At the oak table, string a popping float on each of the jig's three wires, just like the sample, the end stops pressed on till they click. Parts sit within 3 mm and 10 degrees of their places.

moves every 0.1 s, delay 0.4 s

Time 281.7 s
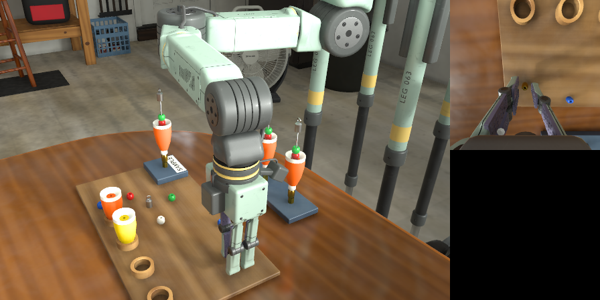C529 R501611377500600500449500586020e476549463

R500490502
R500479504500500500497
R501468511
R502462519
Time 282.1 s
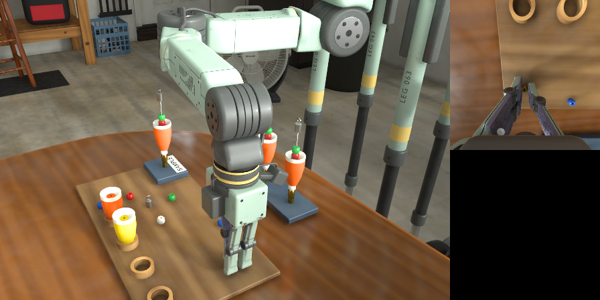C529 R501611377500600500449500586011e476549463

R502461528
R503462536
R503465542
R503468544
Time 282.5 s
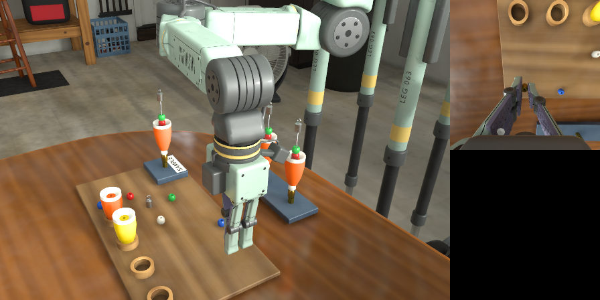C529 R501599382500600500449500586010e474542468

R503472546e496492538
R504473548e500482544
R504476549e505473548
R504478550
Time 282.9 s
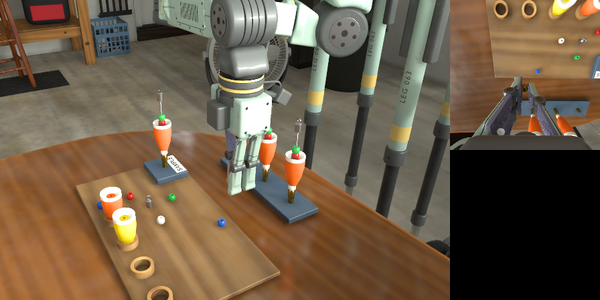C529 R503583399500600499449501586010e472535483

R504479551
R504481550
R504483552e515491552
R504486553e522486556
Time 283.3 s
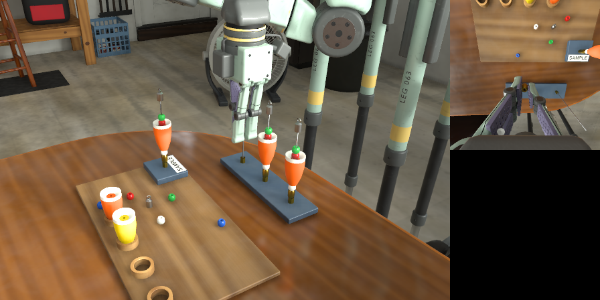C529 R504572420499600499449501586010e473527504

R504491546
R503496537
R502501523e511502523
R501502513e510495515
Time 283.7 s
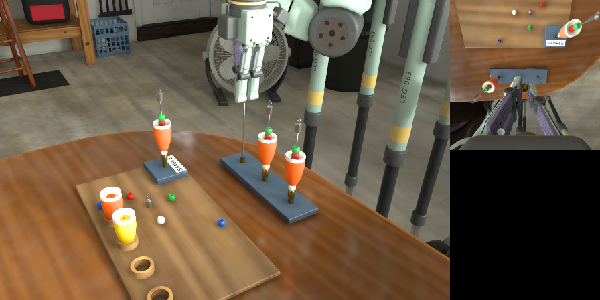C529 R506565442500600499449501586010e479524527

R501502507e509491509
Re507490505
hold
hold
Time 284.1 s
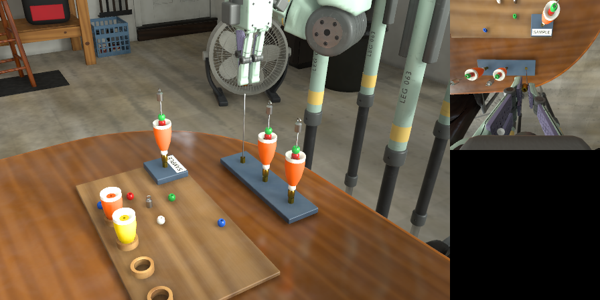C529 R507564454500600499449501586010e485524539

hold
hold
hold
hold
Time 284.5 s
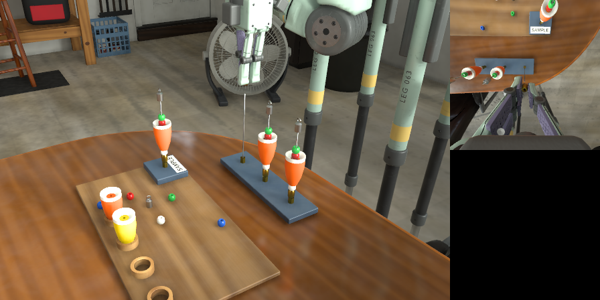C529 R507565454500600500449500586010e487522540

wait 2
R499507500
R499513500
R500514500
R500511500
R500513500
R500517500
R500523500
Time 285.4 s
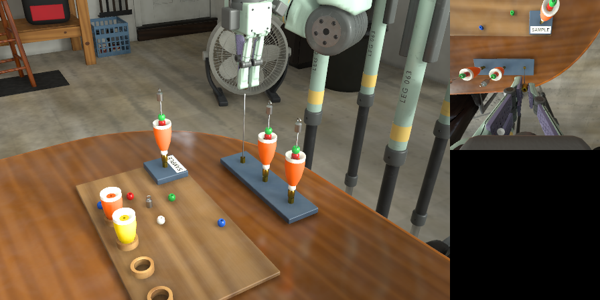C529 R507568454500600500449500586010e486524541

R500527500
R500530500e499509501
R500530500
R500529500
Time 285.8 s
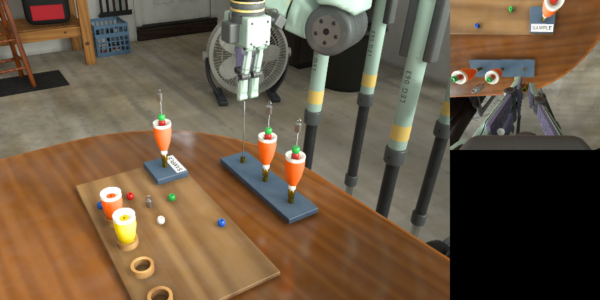C529 R507575454500600500449500586010e485528541

R500527500
R500520500
R500512500500500500516
R500505500
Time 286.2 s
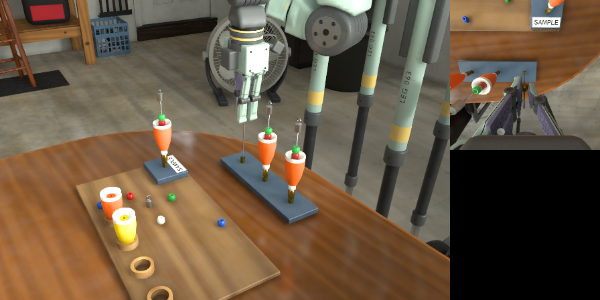C529 R507588454500600500449500586010e484533541

hold
hold
hold
hold
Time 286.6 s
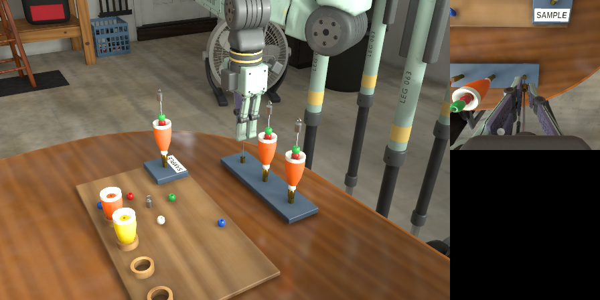C529 R507596454500600500449500586013e483535541

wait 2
R492499494
R482498487
R474497477
R471497470
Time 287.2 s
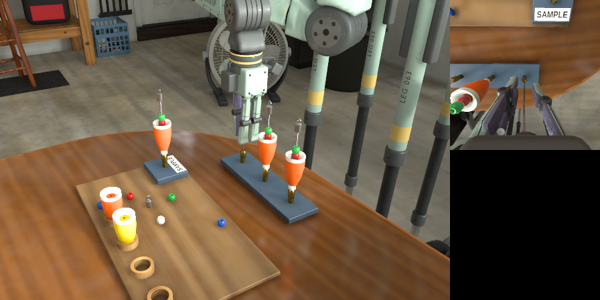C529 R507596454500600500449500586026e483535541

R471499466
R472501464
R473502463
R474503462
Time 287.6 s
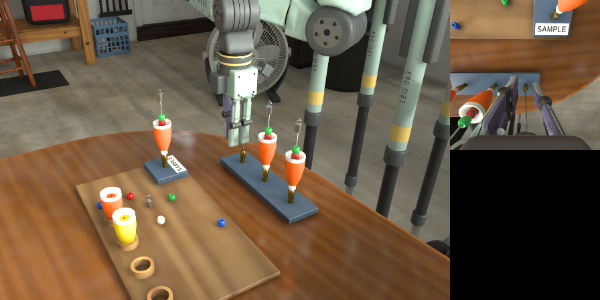C529 R499595447501600500449500586026e479535534

R476504462
R475505461
R476507462
R477509463
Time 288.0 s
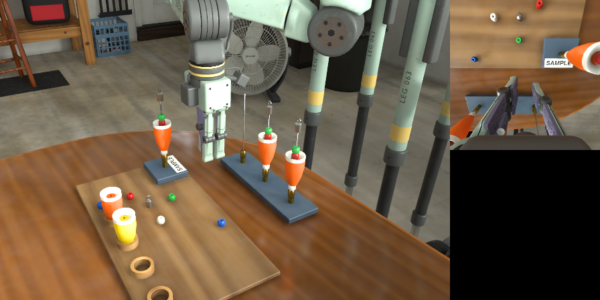C529 R486596431501600501449500586026e474536518

R480511467
R483512472
R488510482
R493506491
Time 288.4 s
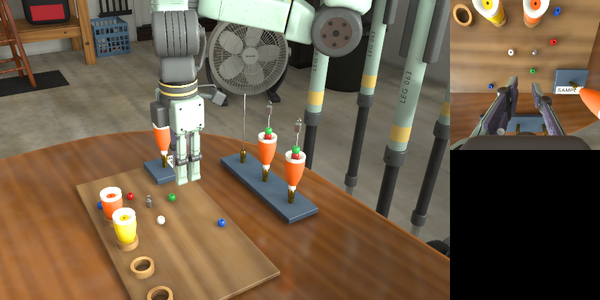C529 R476599415501600501449500586026e471538502

R497503496
hold
hold
hold
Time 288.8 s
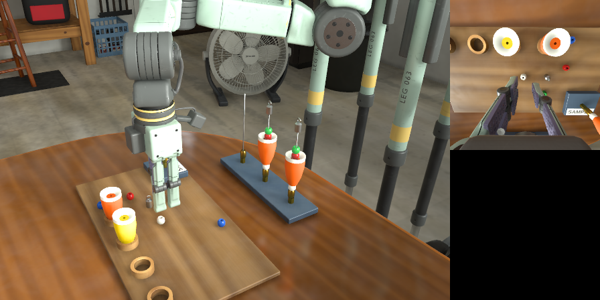C529 R469603405501600501449500586026e470540494

hold
R500512500
R500522500500500500497
R500521500
R500514500500500500485
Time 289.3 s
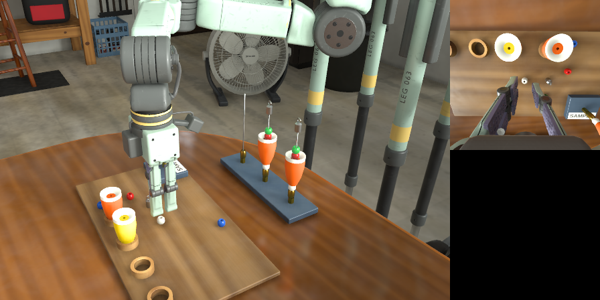C529 R469604404500600500449500586026e470541494

R501507500
hold
R500500500
hold
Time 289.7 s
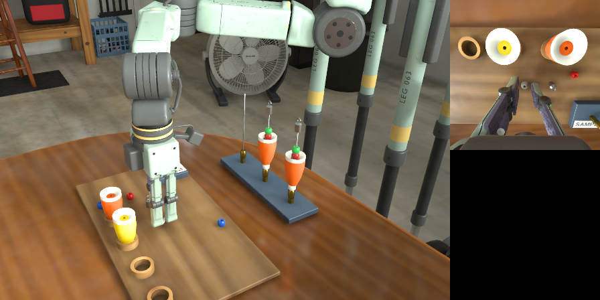C529 R469611404500600500449500586023e470545494

hold
R500490501
R502478503
R506467508
R510461513
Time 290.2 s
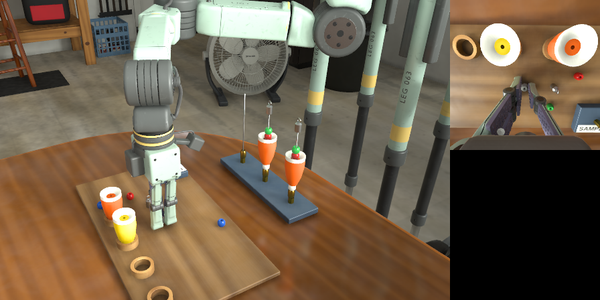C529 R469612404500600500449500586012e470545494

R515459520500500500500
R519459526
R523463530
R525466533
